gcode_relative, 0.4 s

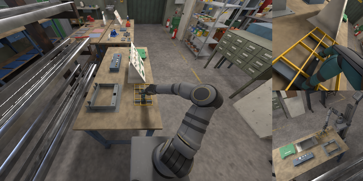R 521 95 24, -10 20 -97, 99 1 -10, 77, tips 12 -6 105, 18 83 106, 3 84 106. Base. Head 0 49. Camera 18 159 678, 66 0 -75, 0 -100 0

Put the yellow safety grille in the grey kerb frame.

G91 G1 X0.0 Y0.0 Z0.0 A0.0 B0.0 C0.0 S56.9
M100 (thumb) -0.1 12.5 0.0
M100 (index) -0.4 -9.4 -0.8
M100 (middle) 0.0 -12.3 0.0
